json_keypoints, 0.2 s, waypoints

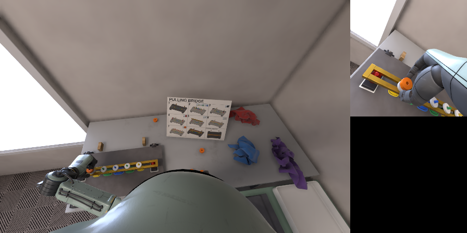R 267 523 134, 0 -1 -100, 98 21 0, 22, tips 20 28 148, 20 85 150, 8 52 88, -14 48 79. Base. Head 10 53. Camera 103 12 948, 60 11 -80, 17 -98 0
{"arm": {"points": [267.2, 523.4, 254.4, 246.2, 518.5, 134.5, 287.3, 527.2, 134.3], "thumb": [19.9, 27.5, 148.4], "index": [20.1, 85.2, 150.1], "middle": [8.3, 52.1, 88.1], "ring": [-13.5, 48.2, 79.2]}, "base": [0.0, 0.0, 0.000], "head": [0.174, 0.921]}

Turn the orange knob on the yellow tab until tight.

{"arm": {"points": [268.1, 523.0, 253.5, 249.3, 512.7, 133.6, 285.9, 533.7, 133.5], "thumb": [20.2, 28.0, 148.4], "index": [20.9, 84.7, 149.8], "middle": [8.2, 52.1, 89.7], "ring": [-13.5, 48.1, 79.1]}, "base": [0.2, 0.0, 0.000], "head": [0.172, 0.921]}
